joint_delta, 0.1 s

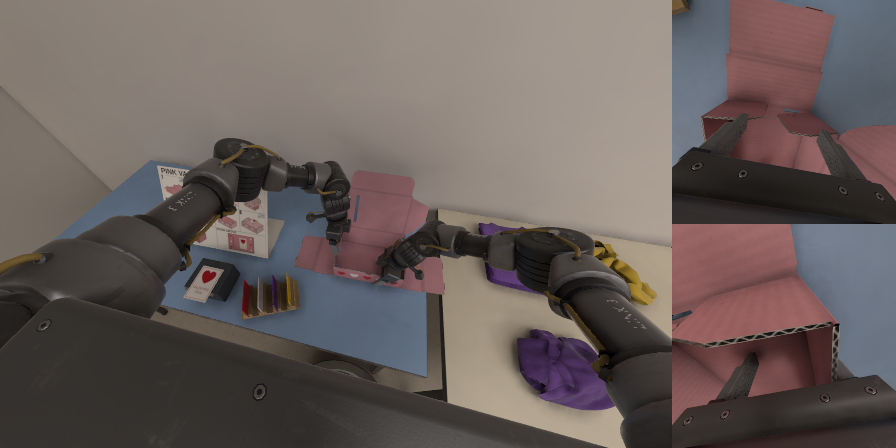R joints 66 13 -111 72 -39 -5 57, 509 -49 16, 4 34 -94, -100 2 -3, 74. L joints 77 9 -112 66 -59 -2 57, 573 113 88, 4 -6 -100, 100 -2 4, 96. Torso joints 826. Base. Camera 117 16 775, 60 14 -79, 23 -97 0

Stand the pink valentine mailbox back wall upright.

R492485497458495533491500 L486489495485490509499499 T499 B500500500
